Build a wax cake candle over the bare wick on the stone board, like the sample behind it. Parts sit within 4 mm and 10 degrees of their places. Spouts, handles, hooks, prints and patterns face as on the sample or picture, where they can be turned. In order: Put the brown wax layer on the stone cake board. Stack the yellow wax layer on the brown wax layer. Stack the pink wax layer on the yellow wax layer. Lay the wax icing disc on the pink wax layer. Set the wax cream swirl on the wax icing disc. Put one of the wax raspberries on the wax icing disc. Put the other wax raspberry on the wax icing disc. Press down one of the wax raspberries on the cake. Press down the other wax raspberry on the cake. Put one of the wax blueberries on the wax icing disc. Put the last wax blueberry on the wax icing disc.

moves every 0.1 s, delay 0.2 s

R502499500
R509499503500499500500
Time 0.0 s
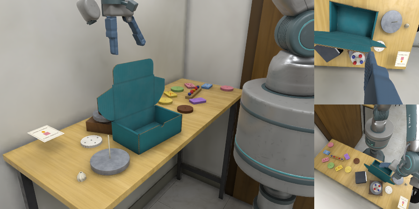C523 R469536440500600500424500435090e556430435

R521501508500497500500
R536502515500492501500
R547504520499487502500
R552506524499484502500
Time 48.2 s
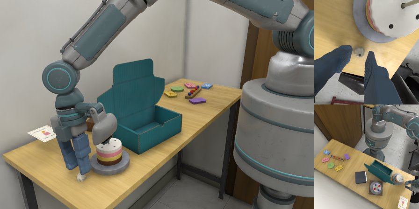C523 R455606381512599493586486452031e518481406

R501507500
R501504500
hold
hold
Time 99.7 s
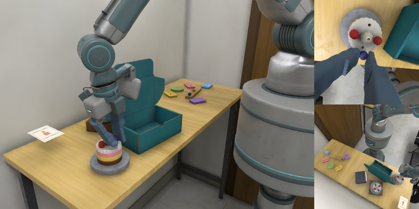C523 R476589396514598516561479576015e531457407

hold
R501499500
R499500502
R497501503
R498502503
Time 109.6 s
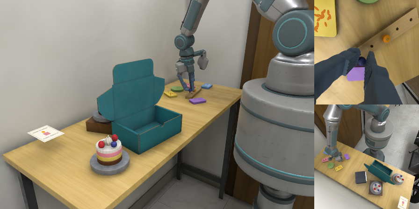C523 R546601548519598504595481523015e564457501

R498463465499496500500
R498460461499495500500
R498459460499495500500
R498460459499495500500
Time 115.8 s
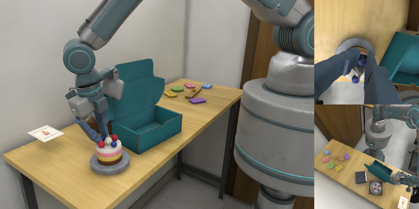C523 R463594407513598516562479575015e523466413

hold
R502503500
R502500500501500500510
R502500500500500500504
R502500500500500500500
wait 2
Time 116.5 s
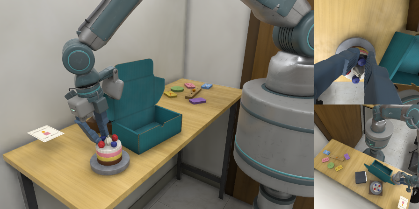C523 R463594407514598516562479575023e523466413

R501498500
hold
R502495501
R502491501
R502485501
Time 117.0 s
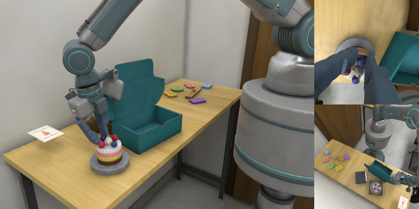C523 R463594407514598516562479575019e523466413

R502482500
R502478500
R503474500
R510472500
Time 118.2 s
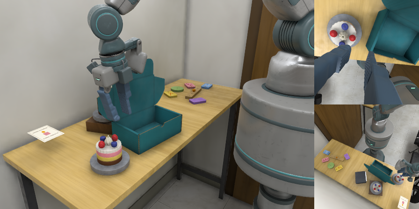C523 R481573409513598516562480576057e541444415

hold
hold
hold
hold
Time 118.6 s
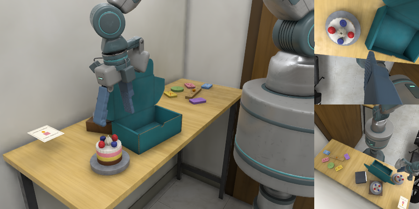C523 R481573409514598516562479576090e540444415

hold
hold
hold
hold
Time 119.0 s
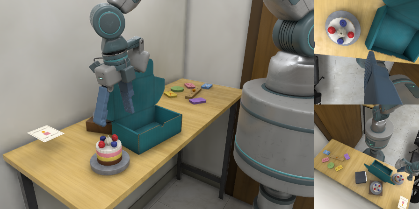C523 R481573409514598516562479576090e540444415

hold
hold
hold
hold
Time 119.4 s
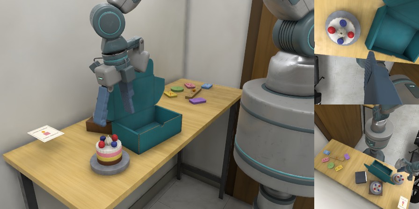C523 R481573409514598516562479576090e540444415

done
